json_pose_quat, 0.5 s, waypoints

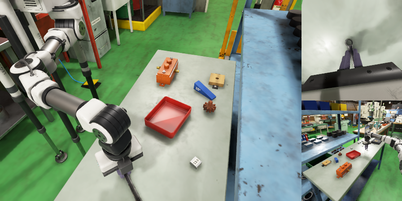R 662 -487 14, -1 0 -100, 70 71 0, 12. Base. Camera 820 -701 536, -21 69 -69, 96 26 -4
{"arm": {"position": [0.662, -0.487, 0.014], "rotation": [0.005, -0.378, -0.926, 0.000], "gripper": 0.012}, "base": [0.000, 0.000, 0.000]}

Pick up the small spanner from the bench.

{"arm": {"position": [0.661, -0.485, 0.071], "gripper": 0.000}}
